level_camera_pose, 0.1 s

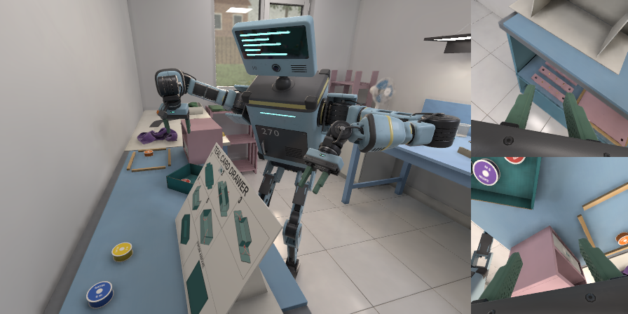R -248 275 975, 2 94 35, -100 1 4, 79. L 236 364 640, -53 70 -47, -67 0 74, 40. Base. Camera 509, 0 38 92, 100 -1 0
R438569494502594535400501504079 L559591410447570453433500574040 B500500500

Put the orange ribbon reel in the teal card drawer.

R428570501504591540400500509079
